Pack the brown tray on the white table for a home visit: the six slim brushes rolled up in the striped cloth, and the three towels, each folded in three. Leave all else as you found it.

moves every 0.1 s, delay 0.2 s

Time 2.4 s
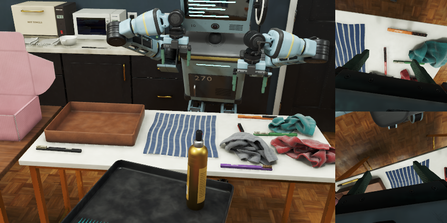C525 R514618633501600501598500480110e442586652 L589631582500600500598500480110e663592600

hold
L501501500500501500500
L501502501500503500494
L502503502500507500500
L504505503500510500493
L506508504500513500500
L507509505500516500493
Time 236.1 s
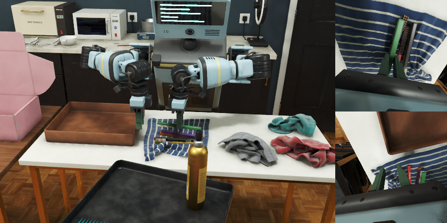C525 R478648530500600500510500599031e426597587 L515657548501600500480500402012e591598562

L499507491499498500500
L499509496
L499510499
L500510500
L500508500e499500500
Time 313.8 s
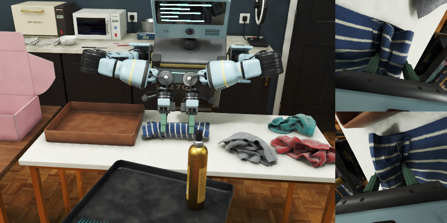C525 R500664547497584446504554584052e426601585 L527663545497584446496446416051e603595563

R499497495486500501497 L500496496486500501500
R499497495486500501500 L500497496486500500497
R500498496487500501497 L499497496486500500500
R500498496487500501500 L500497496486499501497e487499500
R500498497486500501497e507503496 L500497497486500501500e487499500
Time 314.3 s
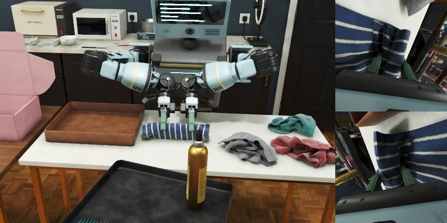C525 R499662544496567426503574567044e427602584 L527661543496568427496426432045e598594563

R500497497486500500500 L500498497487500500500
R500498498490500500500 L500498497490500500500
hold
L500500500
L500500500
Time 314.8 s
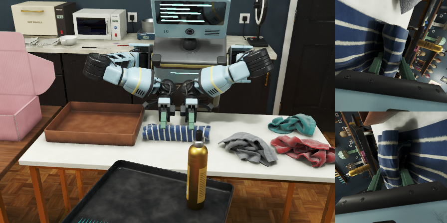C525 R499661543496549413502587549041e430605582 L527660541495550414497413450042e592594563

hold
hold
R500502500500500500497 L500502501500500500497
R500503500500500500496 L501504501500500500496
R500505501501500500500 L501504501
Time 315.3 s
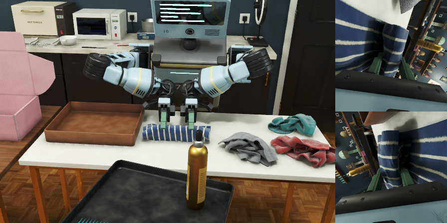C525 R499661543496549413502587549041e430605582 L527660541495550414497413450042e592594563

R500507501501500500497 L501506501500500500497
R500507501 L500506500
R499509501 L500508499
hold
hold
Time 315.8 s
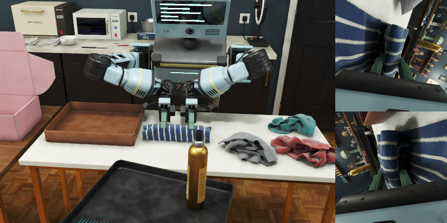C525 R500661544496548412503588548036e431606582 L527660542495548413498413452037e591595563

hold
hold
hold
hold
hold
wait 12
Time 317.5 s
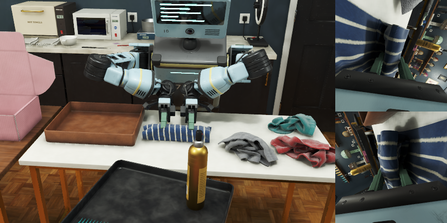C525 R500661544496547412503588547036e431606582 L527660542495548412498412452037e591595563

hold
hold
hold
hold
hold
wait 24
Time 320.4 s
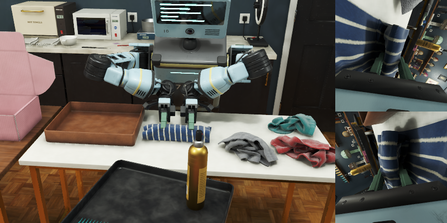C525 R500661544496548412503588547036e431606582 L527660542495548412498412452037e591595563

hold
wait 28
R500507500504500500500 L500506499504500499500
R500505500506500500500 L501504500505500499500
R499503500508500500500 L501502500507500500500
R499501500509500500500 L500500500509500500500
